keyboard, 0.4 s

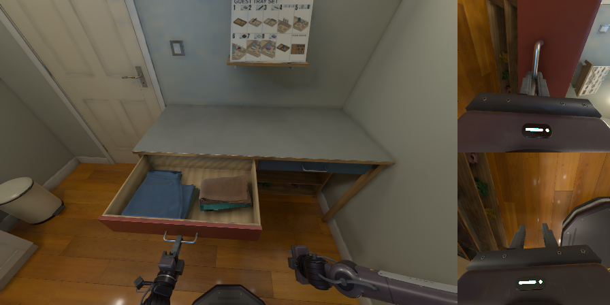R 269 770 169, 0 93 37, 1 37 -93, 35. L -200 682 210, 5 26 96, 1 -97 26, 10. Base. Head 0 43. Camera 1376, 0 68 73, 100 0 0

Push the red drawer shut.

R> s1 L> d1 w29 x10 B 0 0 0.1
